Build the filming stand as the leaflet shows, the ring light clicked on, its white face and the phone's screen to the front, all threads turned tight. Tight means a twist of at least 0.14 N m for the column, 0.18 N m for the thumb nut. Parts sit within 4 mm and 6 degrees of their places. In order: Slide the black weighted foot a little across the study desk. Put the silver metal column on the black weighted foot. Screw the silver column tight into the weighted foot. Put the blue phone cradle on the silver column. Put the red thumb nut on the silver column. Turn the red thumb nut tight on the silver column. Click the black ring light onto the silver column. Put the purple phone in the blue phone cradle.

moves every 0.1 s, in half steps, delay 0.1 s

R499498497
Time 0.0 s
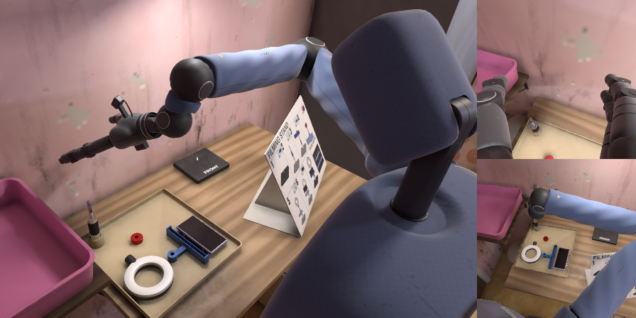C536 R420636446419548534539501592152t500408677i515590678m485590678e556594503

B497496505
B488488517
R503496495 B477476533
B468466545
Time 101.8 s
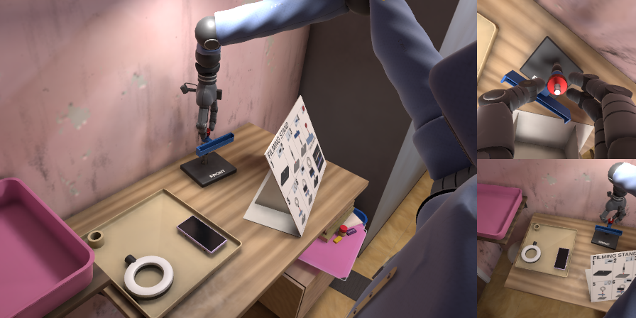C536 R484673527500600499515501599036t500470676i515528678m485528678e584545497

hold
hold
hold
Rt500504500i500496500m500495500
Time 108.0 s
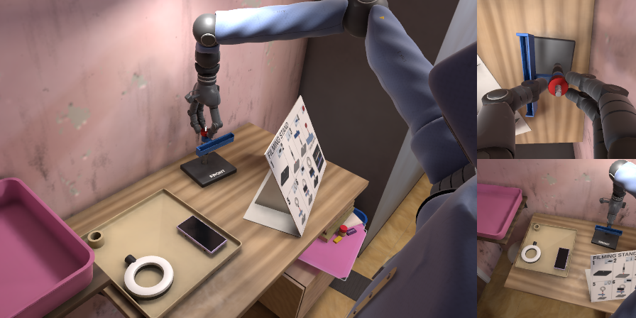C536 R484673527501600499421501561031t500472677i515525678m485527679e588560505

R503496497500408500500i500503500
R501496499500410500500t500499500
R501496499500404500500
R501498499500400500500t500499500i500501500
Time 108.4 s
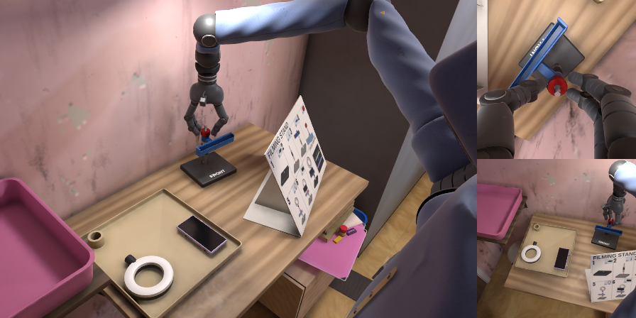C536 R484673527501600499400501498035t500471677i515528678m485529679e587556503

R501496499500396500500e487480487
R501496499500396500500
R500494497500396500500e483474483
R499496499500396500500
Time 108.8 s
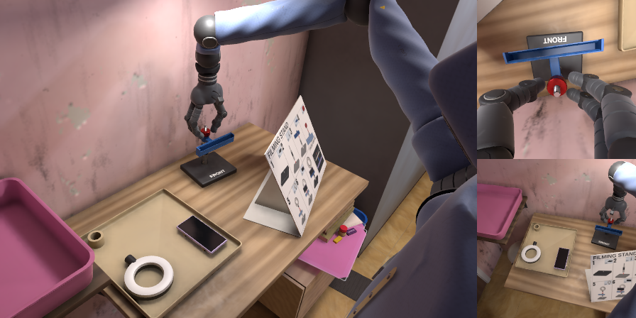C536 R484673527501600499428500430036t500470677i515528678m485529679e585550500

R500496500501396501500e483472483
R499498499501396501500
R499494499501396501500
R500496497501398499500e478476480
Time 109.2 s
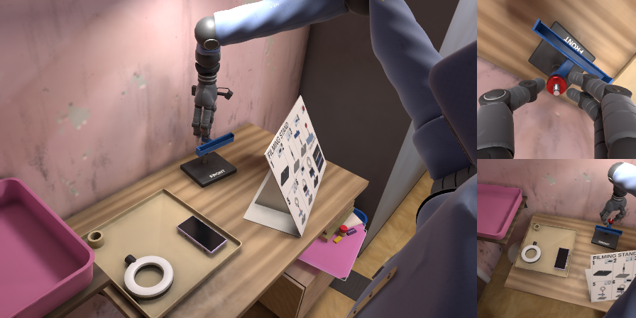C536 R484673528500600500496500400036t500470677i515529678m485529679e583544496

R500496497501400499500
R499496496500402500500e486490488
R499496496500400500500e493502498
R499496499500400500500e494508503
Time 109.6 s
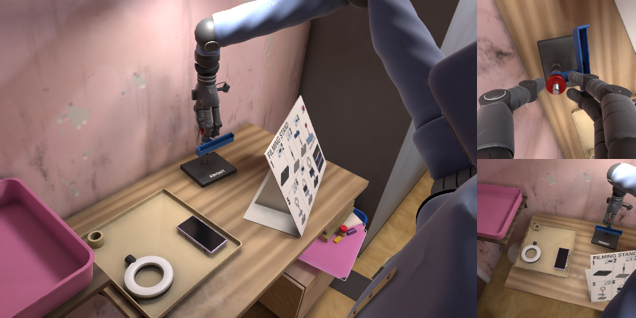C536 R484673528501600500563500423036t500470677i515529678m485529679e581540493

R499496499500400500500e494508503
R499496496500402500500e494508503
R499496496500402500500e494506503
R499496496500402500500e494508503
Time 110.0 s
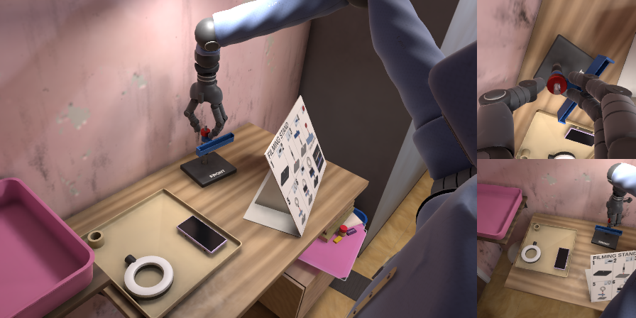C536 R484672528500600500599500484036t500470677i515529678m485529679e581540493

R500496494500400500500e497508503
R501496496500400500500e497508503
R501496496500402500500e494508503
R501498496500402500500e494508503
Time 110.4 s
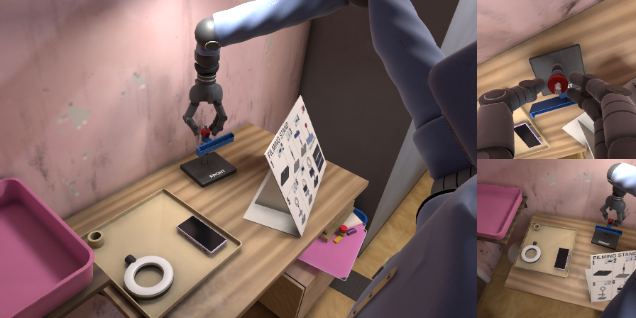C536 R484672527500600500589500545036t500470677i515529678m485529679e581540493

R500496494500402500500e494508503
R500496494500406500500e501522513
R501496496500414500500e511542528
R503498497500442500500e510542527
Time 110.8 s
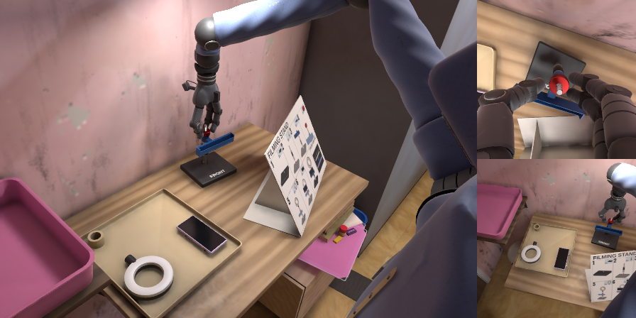C536 R484672527500600500533500594036t500470677i515529678m485529679e583543495

R501498499500474500500
hold
hold
Rt500502500i500498500m500497500
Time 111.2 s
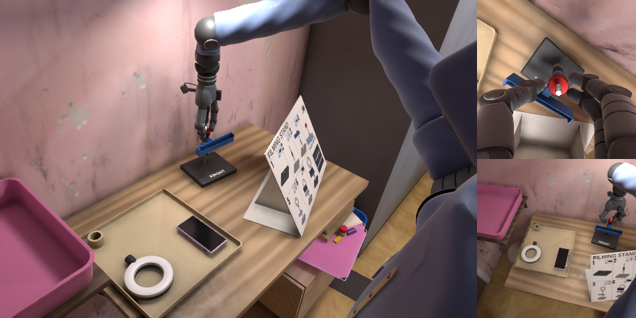C536 R484672527500600500522500598036t500470677i515529678m485529679e584545497

Rt500505500i500495500m500494500
hold
Rt500505500i500495500m500494500
Rt500505500i500494500m500499499
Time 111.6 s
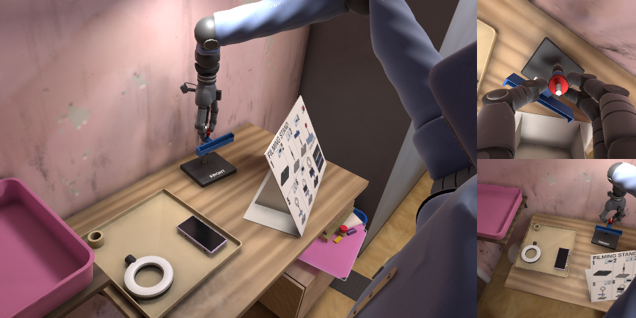C536 R484672527500600500522500598028t500474677i515525678m485525679e584545497

Rt500505500i500499500
Rt500503499i500497499m500495499
Rt500506498i500494498m500491498
Rt500506497i500492497
R500496497500512500500t500507497i500491497m500491497e501524513
R500496497500530500500
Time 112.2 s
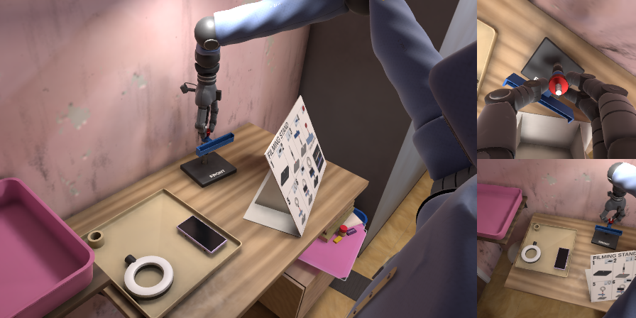C536 R484672527500600500523500597024t500477677i515523678m485523679e584546497

R500496497500556500500t500508497m500490497
R500496497500580500500t500510497
R500496497500596500500i500491497m500490497
R500496497500600500500t500511496
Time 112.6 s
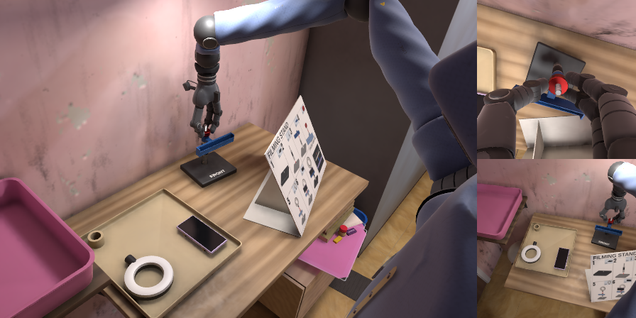C536 R484673527500600500556500583023t500477676i515523678m485522678e585550500

R500496497500602500500
R500496497500604500500e500532514
R500496497500602500500
R500496497500602500500
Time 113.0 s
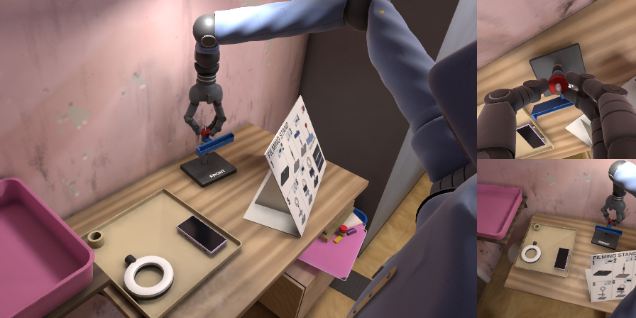C536 R483673528500600500597500524023t500477676i515523678m485522678e587556503

R503496497500604500500
R503496497500604500500e498530510
R503496497500602500500
R501496496500602500500
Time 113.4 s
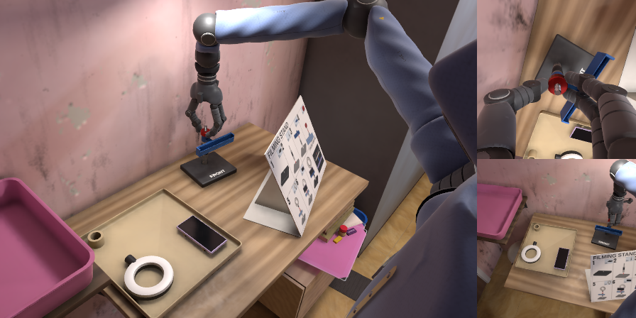C536 R483673528500600500583500444023t500476676i515522678m485522678e589563506

R503496497500604500500e497526508
R503496497500604500500
R501496496500602500500
R501496496500600500500
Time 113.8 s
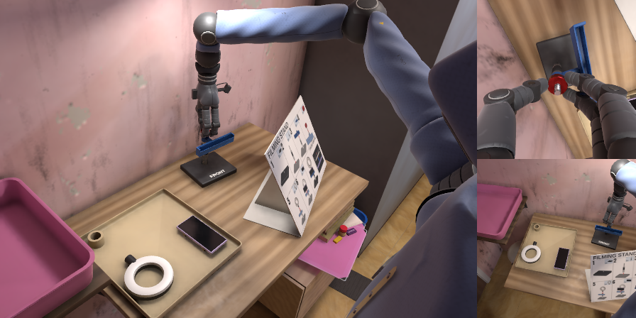C536 R484673528500600500531500405023t500476676i515522678m485521678e590567507

R503496494500602500500e494522506
R503496494500602500500
R503496494500602500500
R503496494500600500500e494522506
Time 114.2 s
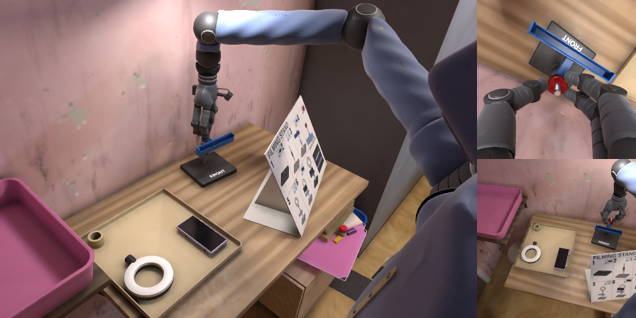C536 R484673528500600500451500413023t500476676i515522678m485521678e590572509

R503496494500598500500
R503496494500598500500e493508501
R502496493500598500500e494504500
R502496493500598500500e493502498
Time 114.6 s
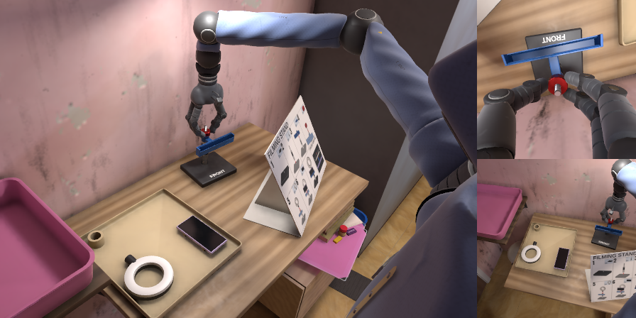C536 R484673528501600500406501467023t500476676i515522678m485522678e590573510

R500496494500598500500e494506500
R500496494500598500500e494506500
R500496494500598500500e497504500
R500496494500598500500e496500499
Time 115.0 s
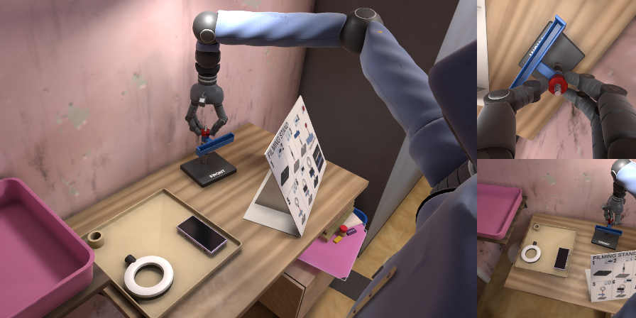C536 R484673527501600500404501527023t500476676i515522678m485522678e590574510

R500496494500590500500e492476491
R500496494500578500500e489452483
R500494494500550500500e492462486
hold
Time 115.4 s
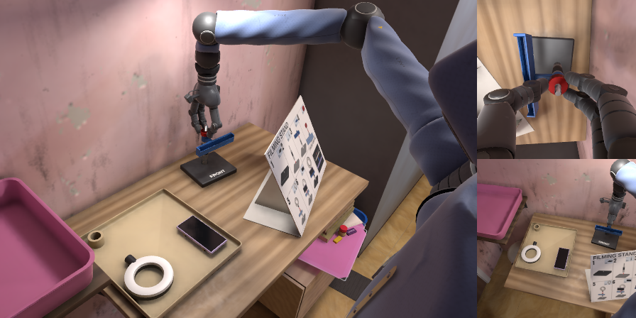C536 R484673527501600500440501580023t500477676i515522678m485522678e589568508

hold
hold
Rt500505498i500496499m500495499e494496497
R501496496500496500500t500501500i500499500m500500501e492488494
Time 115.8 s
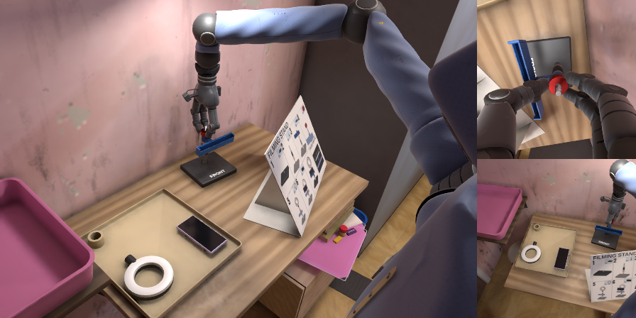C536 R484673527501600500447501585023t500477676i515523678m485522678e589565507

R501496496500488500500t500498500i500502500m500502500e493484493
R500496497500478500500t500497500i500502500m500503500e493484493
R500496497500448500500t500496499i500503499m500504499
R501496499500420500500t500496500i500503500e492482491
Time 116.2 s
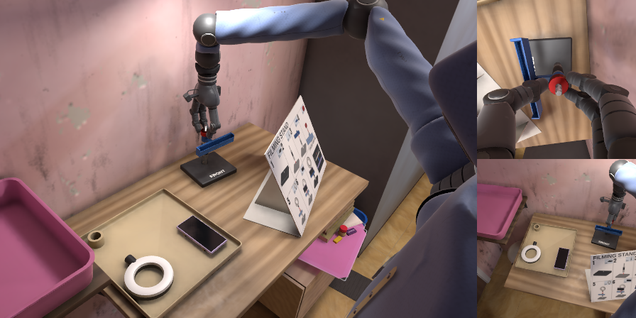C536 R484673527501600500441501581027t500475676i515525678m485525679e589562506

R501498499500410500500m500503500
R501496499500410500500
R501496499500408500500t500499500m500501500
R501496499500402500500
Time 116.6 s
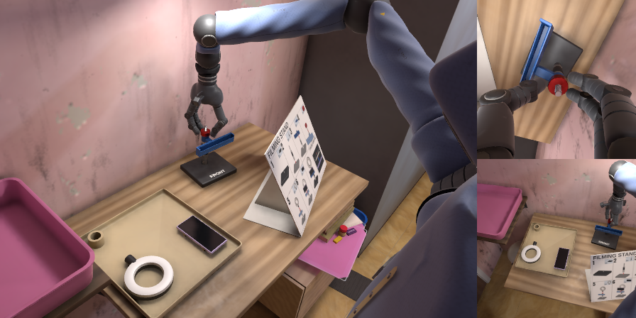C536 R484673527501600500403501525034t500471676i515528678m485528679e588557503

R501498499500398500500
R500496500500396500500t500499501i500501500e487480487
R500496500500398500500
R499494499501396499500e483474483
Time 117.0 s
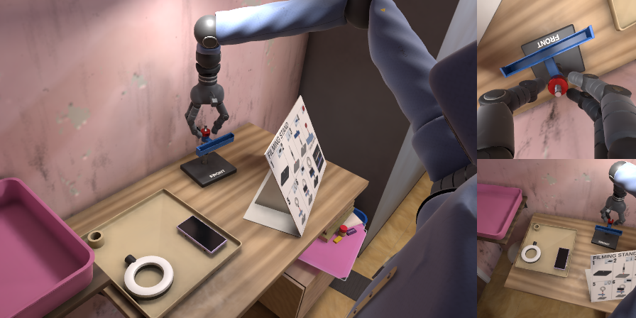C536 R485673528501600500408500462035t500471676i515528678m485528678e587554502

R499496499500396500500
R499496499500396500500e483474483
R500498500500398500500
R499494499501396501500e479472478
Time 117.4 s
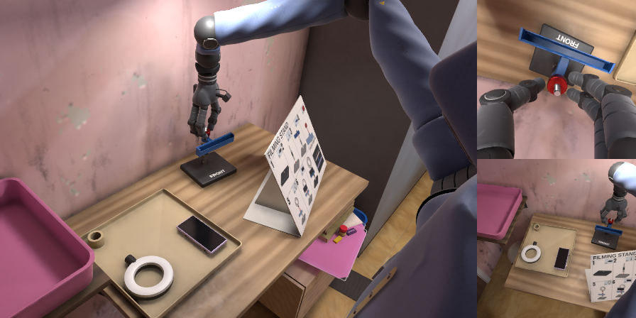C536 R484673528501600500468500405036t500470677i515529678m485528678e583546497

R499496496500398500500
R499496496500400500500
R499496496500400500500e486492491
R499496496501400501500e492502500
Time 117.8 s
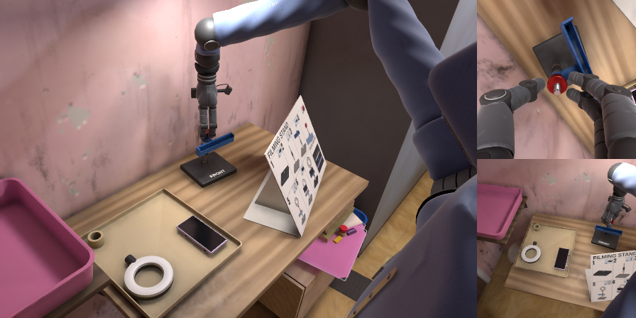C536 R484673528501600500539499408036t500470677i515529678m485528678e581540493

R500496497501400501500e494506503
R500498497500400500500e494508503
R499496496500402500500e491508503
R497496494500400500500e493508501
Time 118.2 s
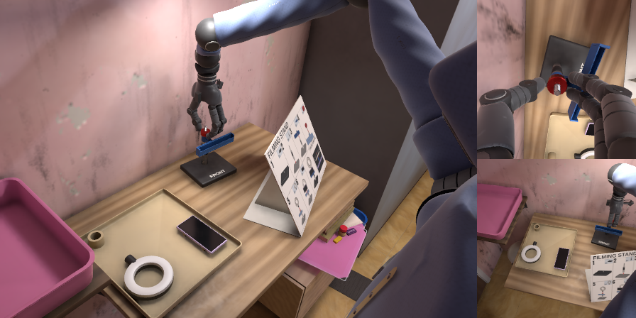C536 R484673528500600500586500449036t500470677i515529678m485528678e581540493

R499496496500400500500e494508503
R500496494500400500500e494508503
R501496496500400500500e494508503
R501496496500402500500e494508503
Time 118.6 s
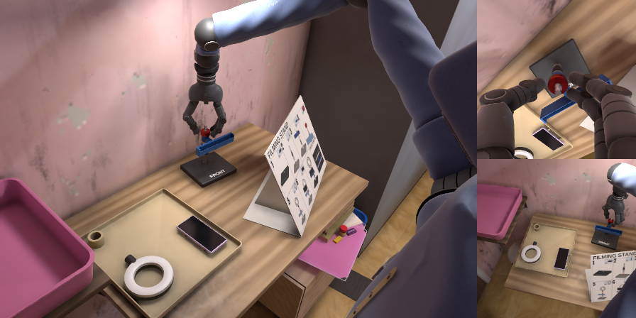C536 R483673527500600500596500528036t500470677i515529678m485528678e581540493

R501496496500400500500e494508503
R501496496500402500500e496508504
R501498496500406500500e503522514
R501496496500414500500e512542527
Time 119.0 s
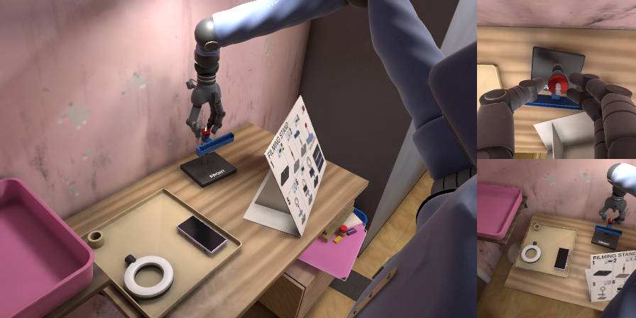C536 R484673527501600500554500584036t500470677i515529678m485528678e581541494

R503498497500440500500e511542526
R503498497500474500500
hold
hold
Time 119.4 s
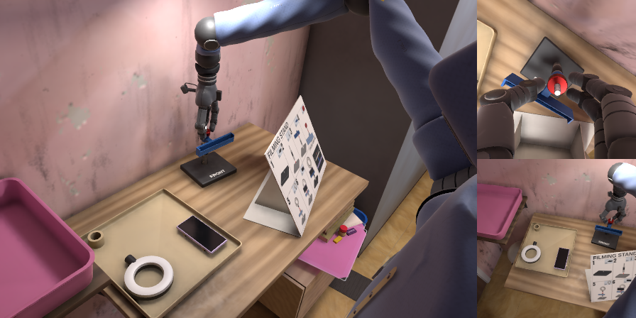C536 R484673527500600499522500598036t500470677i515529678m485528678e584545497

Rt500503500i500498500m500498500
Rt500506500i500495500m500494500
Rt500506500
Rt500506500i500495500m500494500
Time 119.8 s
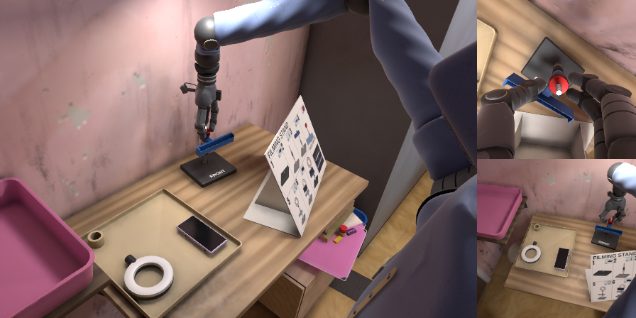C536 R484673527500600500522500597032t500472677i515527678m485527678e583545497

Rt500503500i500495500m500499500
Rt500502499i500499499m500498499
Rt500506497i500496498m500495498
Rt500509497i500494498m500492498
Rt500509497
R500496497500512500500m500493498e498524513
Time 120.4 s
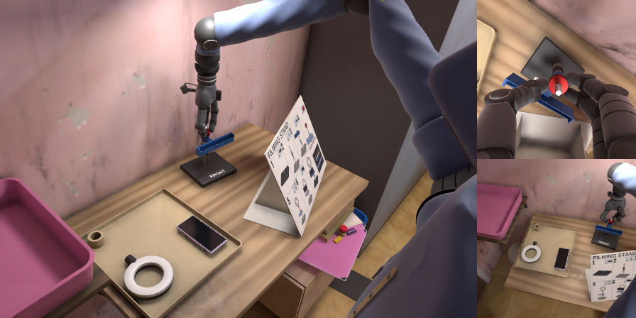C536 R484673527500600500522500597024t500477677i515523678m485523678e583545497

R500496497500530500500
R500498497500556500500i500494498
R500496497500578500500t500509497m500493498
R500496497500594500500t500510497i500493498m500492498
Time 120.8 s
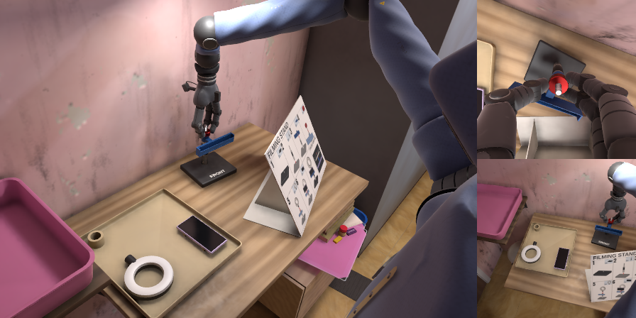C536 R484673527500600499556500583024t500477677i515523678m485523678e585550500

R500496497500602500500t500511496i500492497m500491497
R501496499500604500500
R501496499500604500500e500534514
R501496496500604500500
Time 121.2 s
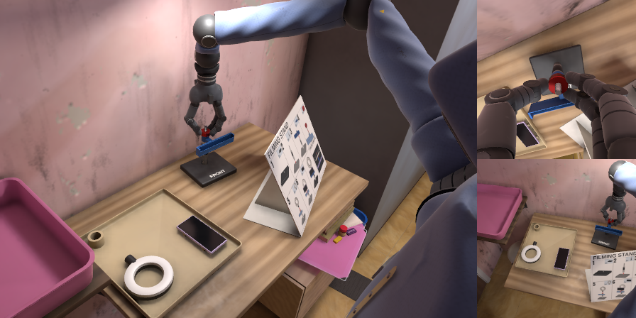C536 R483673527500600499597500523023t500477677i515523678m485522678e587557503

R501496496500606500500
R503496497500604500500e500530511
R501496496500602500500
R501496496500600500500
